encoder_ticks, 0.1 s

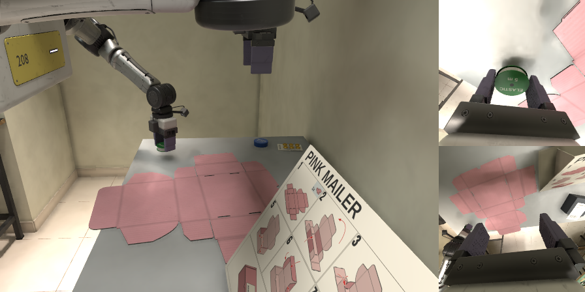R joints 92 10 -83 92 92 -97 83, 486 49 384, 0 0 -100, 0 -100 0, 94. L joints -30 75 -14 121 52 -62 74, 246 441 52, 0 0 -100, 58 -82 0, 57. Torso joints 423. Base. Camera 367 -616 483, 6 92 -38, 100 -7 0
3095,2159,1098,3096,3097,947,2988,94,1704,2905,1893,3425,2641,1346,2887,57,423,0,0,2048

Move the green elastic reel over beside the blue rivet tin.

3093,2161,1097,3098,3096,948,2988,94,1789,2892,1885,3443,2676,1267,2825,51,424,0,0,2048
